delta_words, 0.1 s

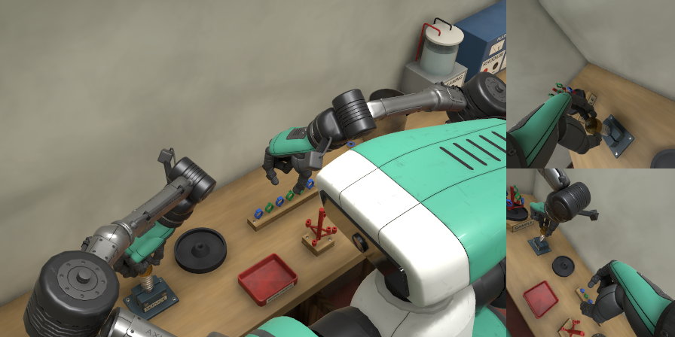R 56 783 763, 0 100 0, -86 0 51, 17, tips 15 25 124, 15 69 126, 6 44 75, -10 40 66, -21 39 60. L -208 897 667, 0 100 0, 93 1 38, 29, tips 16 -24 125, 25 -68 126, 5 -68 126, -10 -42 56, -22 -42 51. Base. Camera 1020, 0 70 72, 100 1 0

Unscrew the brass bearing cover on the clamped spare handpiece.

R near 1 tipaway 0 close 1t500500500i499500500m500501500r500500500l500500500 L right 1 near 1 cw 28 tipright 1 open 6t500502500i500497500m500496499r500502505l500502503 B500500500
